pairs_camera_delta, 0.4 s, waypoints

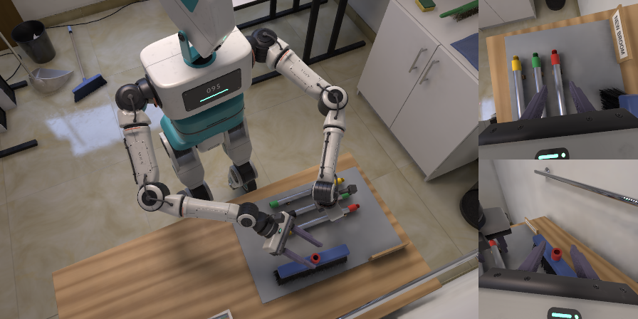R 241 305 1142, 83 52 20, -40 80 -45, 64. L 348 192 1314, 34 36 87, 35 81 -48, 56. Base. Camera 1309, -3 -50 -87

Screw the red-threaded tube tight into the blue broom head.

R: position x=+10 y=+17 z=+24 rotation rx=-0.3 ry=+0.4 rz=+0.1 grip=-4 | L: position x=+15 y=+16 z=+37 grip=-12 | base forward=+0 left=+0 turn_left=+0.0
